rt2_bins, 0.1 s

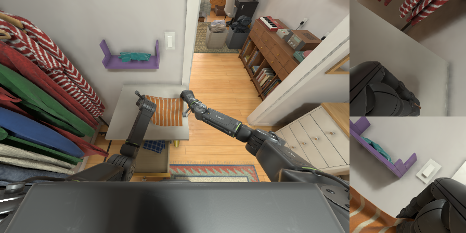R 640 -45 1033, 61 28 -74, 68 30 67, 0, tips 12 34 105, 19 41 105, 4 40 106, -11 38 102, -23 40 92. L 639 206 1031, 97 -6 -25, 13 -73 67, 0, tips 13 -35 106, 18 -42 106, 4 -38 106, -11 -38 103, -23 -40 92. Base. Head 0 57. Camera 125 0 1599, 54 0 -84, 0 -100 0

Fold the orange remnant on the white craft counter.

0 127 128 128 128 128 128 255 128 128 128 128 128 128 128 128 128 128 128 128 128 128 128 127 128 128 128 128 128 255 128 128 128 128 128 128 128 128 128 128 128 128 128 128 128 128 128 128 128 128
